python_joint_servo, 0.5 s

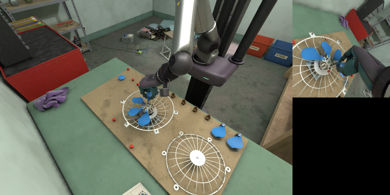R joints 29 32 51 106 -68 72 113, 509 -28 160, -8 -5 -99, 46 -89 1, 4, tips 15 31 124, 16 56 125, 7 44 66, -10 42 59, -21 41 53. Torso joints 667. Base. Camera 795 263 626, -45 -48 -76, -70 71 -3
arm.servo_j([0.511, 0.553, 0.898, 1.854, -1.188, 1.265, 1.977])
arm.gripper.move(0.004)
arm.move_thumb(0.015, 0.031, 0.124)
arm.move_index(0.016, 0.056, 0.125)
arm.move_middle(0.007, 0.044, 0.066)
arm.move_ring(-0.010, 0.042, 0.059)
arm.move_little(-0.021, 0.041, 0.053)
torso.move(0.667)
base.move(0.000, 0.000, 0.000)

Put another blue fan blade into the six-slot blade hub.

arm.servo_j([0.497, 0.576, 0.893, 1.839, -1.190, 1.283, 1.924])
arm.gripper.move(0.000)
arm.move_thumb(0.016, 0.037, 0.123)
arm.move_index(0.017, 0.051, 0.123)
arm.move_middle(0.007, 0.044, 0.065)
arm.move_ring(-0.010, 0.042, 0.058)
